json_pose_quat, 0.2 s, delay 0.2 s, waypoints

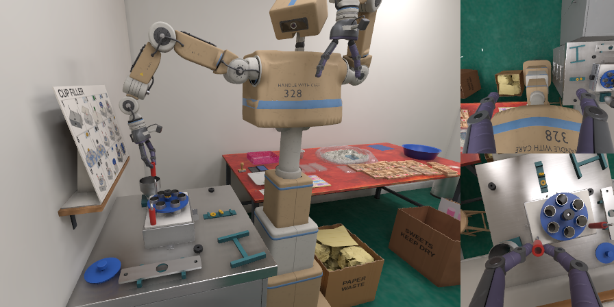R 38 -635 1100, 7 25 -97, 97 -26 0, 15, tips 0 -15 146, 0 17 146. L 283 -15 1440, 0 0 -100, 0 -100 0, 126, tips 0 75 146, 0 -74 147. Base. Camera 941 -549 1409, -92 24 -30, 25 97 0
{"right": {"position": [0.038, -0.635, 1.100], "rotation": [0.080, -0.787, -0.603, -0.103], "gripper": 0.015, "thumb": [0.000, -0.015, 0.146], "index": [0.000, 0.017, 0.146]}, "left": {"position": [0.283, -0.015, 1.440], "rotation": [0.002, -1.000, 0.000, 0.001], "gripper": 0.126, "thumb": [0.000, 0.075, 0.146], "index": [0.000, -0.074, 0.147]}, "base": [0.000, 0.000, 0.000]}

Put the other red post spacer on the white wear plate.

{"right": {"position": [0.039, -0.632, 1.078], "rotation": [0.079, -0.787, -0.604, -0.101], "gripper": 0.001, "thumb": [0.000, -0.008, 0.144], "index": [0.000, 0.007, 0.143]}, "left": {"position": [0.283, -0.016, 1.440], "rotation": [0.001, -1.000, 0.000, 0.001]}, "base": [-0.001, 0.000, 0.000]}
